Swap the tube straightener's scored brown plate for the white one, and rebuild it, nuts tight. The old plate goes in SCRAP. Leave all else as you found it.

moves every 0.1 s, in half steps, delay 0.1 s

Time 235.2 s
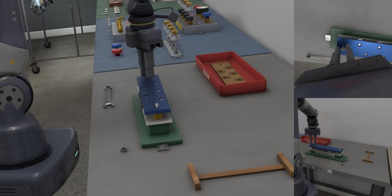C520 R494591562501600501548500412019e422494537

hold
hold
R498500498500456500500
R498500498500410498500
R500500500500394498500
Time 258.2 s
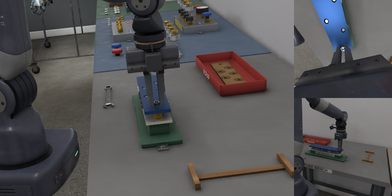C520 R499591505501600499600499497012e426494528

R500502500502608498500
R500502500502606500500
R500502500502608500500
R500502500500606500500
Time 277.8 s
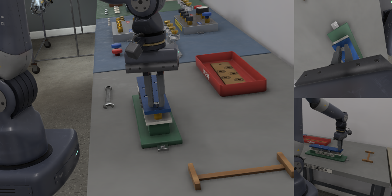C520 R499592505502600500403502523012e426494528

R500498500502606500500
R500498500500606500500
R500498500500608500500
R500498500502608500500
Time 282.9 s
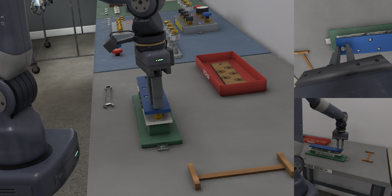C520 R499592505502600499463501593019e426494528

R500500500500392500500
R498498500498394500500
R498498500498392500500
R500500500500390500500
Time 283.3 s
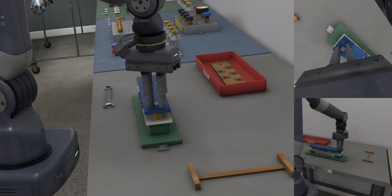C520 R499592505501600499407502538019e426494528

R500500498500392500500
R498500498498400500500
R498498500498438500500
hold
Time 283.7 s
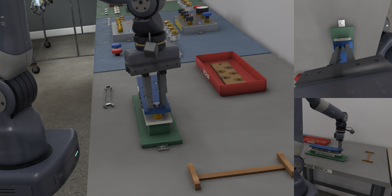C520 R499592505501600499406501465019e426494528

hold
R500500498502500500481
hold
hold
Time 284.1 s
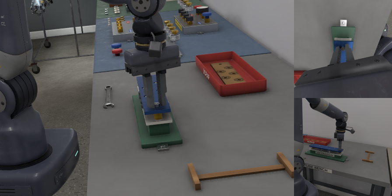C520 R499592505501600500408501461014e426494528

hold
hold
hold
R498500500500546500500
R498500500500590500500
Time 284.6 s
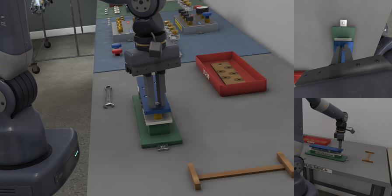C520 R499592505501600500408501461012e426494528

R498500500500606500500
R500500500500606500500
R500500500500608500500
R500500500502608500500
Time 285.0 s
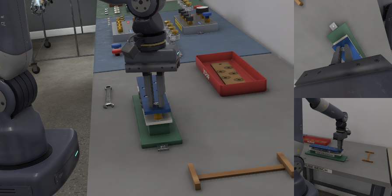C520 R499592505501600500405501532012e426494528

R500500500502608498500
R500500500502608498500
R500500500500606500500
R500500500502608500500
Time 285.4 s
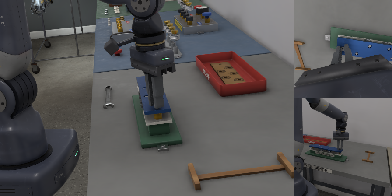C520 R499592505502600500458501591012e426494528

R500500500502608500500
R500500500502608500500
R500500498502608500500
R500500498502608500500
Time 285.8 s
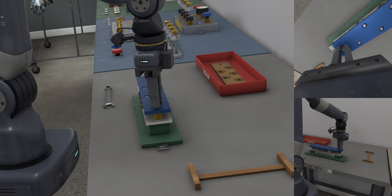C520 R499592505501600500536500593012e426494528

R500500498500606500500
R500500498500606500500
R500500498500608498500
R500500498500608498500
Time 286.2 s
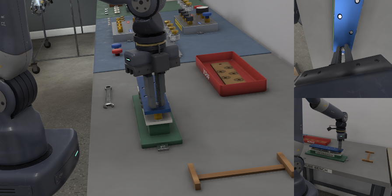C520 R499592505501600500592499539012e426494528

R500500498500608500500
R500500498502608500500
R498500498502608500500
R498500498500606500500
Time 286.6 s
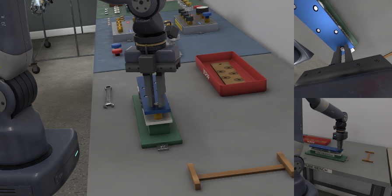C520 R499592505501600500591499460012e426494528

R498500498500606500500
R498500498500606500500
R498500498500608500500
R498500498500600500510
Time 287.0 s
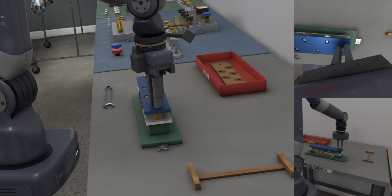C520 R499592505501600500535499406012e426494528

R498500498500562500507
hold
hold
R500498500500500500500
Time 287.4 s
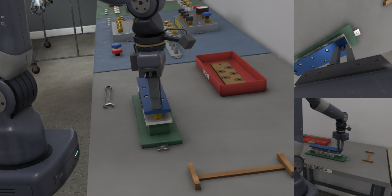C520 R499592505501600500487500401019e426494528

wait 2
R498500500
hold
R498500500500492500500
R500500500500456500500
R500500500500416500500
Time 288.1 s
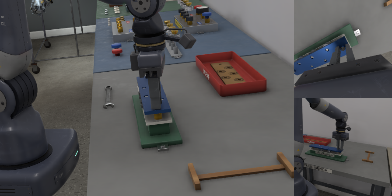C520 R499592505501600500494500400019e426494528

R500498500500396500500
R498498500500390500500
R498500498498392500500
R498500498498394500500
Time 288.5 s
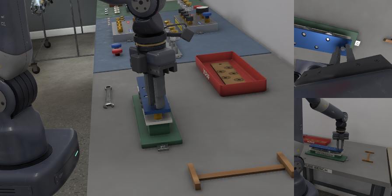C520 R499592505501600500564499424019e426494528

R500500500500392500500
R500498500500390500500
R500500500500392500500
R498500500500392500500
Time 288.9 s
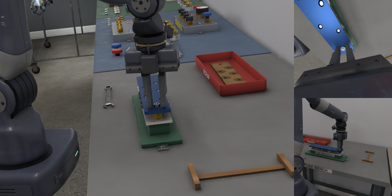C520 R499592505501600500600498493019e426494528

R498500500500390500500
R498498498498392500500
R500498498498392500500
R500500500500392500500
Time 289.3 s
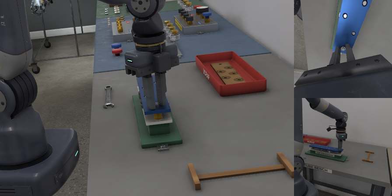C520 R499592505502600499574499567019e426494528

R500500500500392500500
R498500500498394500500
R498500500498394500500
R500498500500394500500
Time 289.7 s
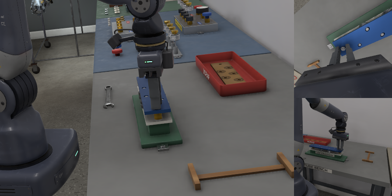C520 R499592505502600499502501600019e426494528

R500498498500392500500
R500500498498392500500
R498500500498394500500
R498500500500392500500
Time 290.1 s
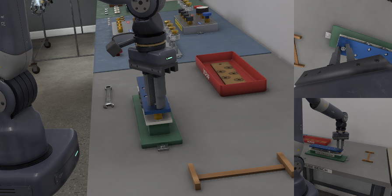C520 R499592505502600499430502571019e426494528

R498500500500392500500
R500500500498392500500
R500498500498392500500
R500498500500398500500
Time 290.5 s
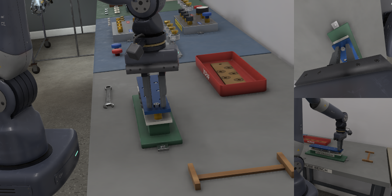C520 R499592505501600500400501499019e426494528

R498500498500438500500
R498500498500478500500
hold
R500498500500500500481
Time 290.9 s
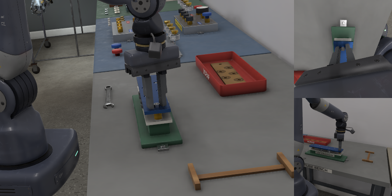C520 R499592505501600500408501461019e426494528

hold
hold
hold
hold
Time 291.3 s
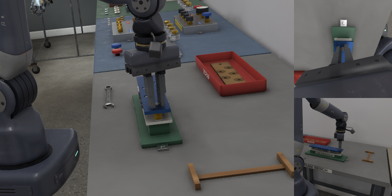C520 R499592505501600500408501461012e426494528

hold
R498500500500544500500
R498500500500588500500
R498500500500604500500
R500500500502606500500
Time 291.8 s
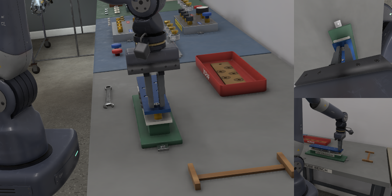C520 R499592505501600499400501501012e426494528

R500500500502606500500
R500500500502604500500
R500500500500606500500
R500500500500606500500
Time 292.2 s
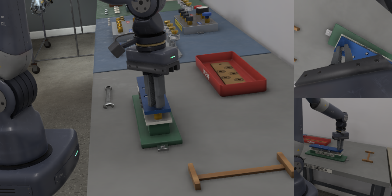C520 R499592505501600500431501572012e426494528

R500500500500606498500
R500500500502604498500
R500500500502604500500
R500500500502604500500
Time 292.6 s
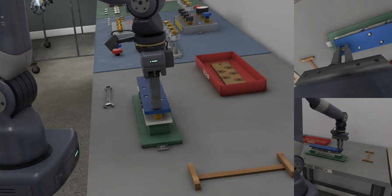C520 R499592505502600500503500600012e426494528

R500500498500604500500
R500500498500604500500
R500500498502604500500
R500500498502606498500
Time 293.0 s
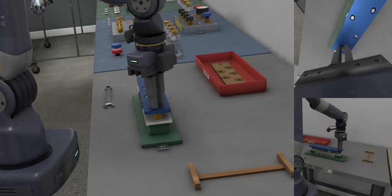C520 R499592505501600500573500569012e426494528

R500500498500606498500
R500500498500606500500
R500500498500606500500
R500500498500606500500
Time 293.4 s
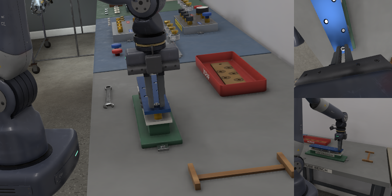C520 R499592505501600500600499497012e426494528

R500500498500606500500
R500500498502604500500
R498500498502606498500
R498500498500608500500
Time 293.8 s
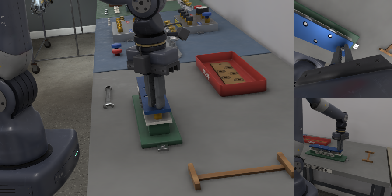C520 R499592505501600500569499428012e427494528

R498500498500608500500
R498500498500600500500
R498500498500562500500
R500500500500524500500
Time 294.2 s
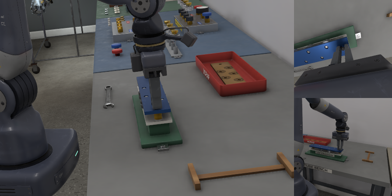C520 R499592505502600500503500400013e426494528

hold
hold
R500500498500502500511
hold
hold
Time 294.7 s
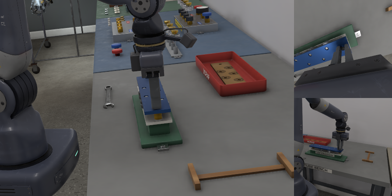C520 R499592505501600500499500400015e426494528

hold
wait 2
R498476500
R498452500
R498430500
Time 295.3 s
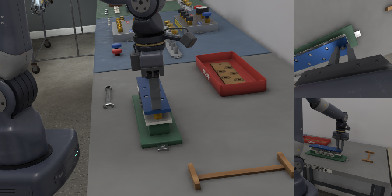C520 R499590505501600500498500400024e426494528

R498420500500500500540
R498412500500500500540
R496416500500500500540
R498430500500500500533
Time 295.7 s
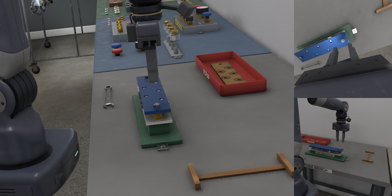C520 R499574505502600500498500400037e420493530

R498450500
R500474498
R498492498
hold
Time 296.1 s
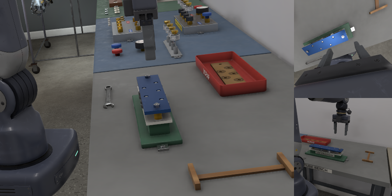C520 R499562505502600499498499400070e417493530

hold
R500500500
hold
hold
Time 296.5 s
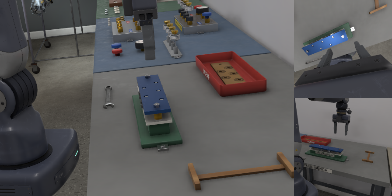C520 R499562505502600499498500400070e417493530

hold
hold
hold
hold
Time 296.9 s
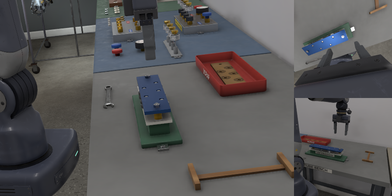C520 R499562505502600499498500400070e417493530

done
